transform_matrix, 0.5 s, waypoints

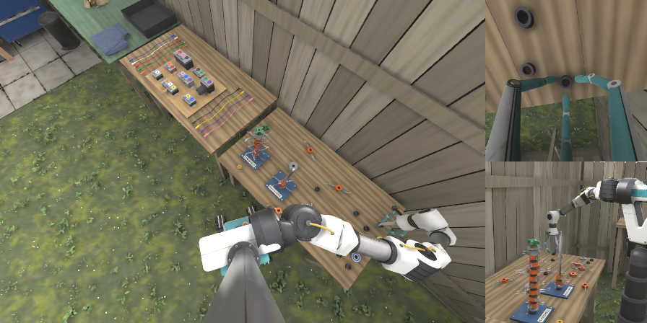R -138 -823 26, -4 3 -100, -24 -97 -2, 43, tips 0 -28 200, 24 14 200, -24 14 200. Base. Camera 41 -29 1164, 35 -9 -93, -27 -96 -1
matrix: 0.970 -0.239 -0.043 -0.138 -0.238 -0.971 0.033 -0.823 -0.050 -0.022 -0.999 0.026; gripper: 0.043; thumb: 0.000 -0.028 0.200; index: 0.024 0.014 0.200; middle: -0.024 0.014 0.200
base: 0.000 0.000 0.000

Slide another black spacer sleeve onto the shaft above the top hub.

matrix: 0.970 -0.239 -0.044 -0.138 -0.238 -0.971 0.026 -0.823 -0.049 -0.014 -0.999 0.013; gripper: 0.031; thumb: 0.000 -0.019 0.200; index: 0.017 0.010 0.200; middle: -0.017 0.010 0.200
base: 0.000 0.000 0.001
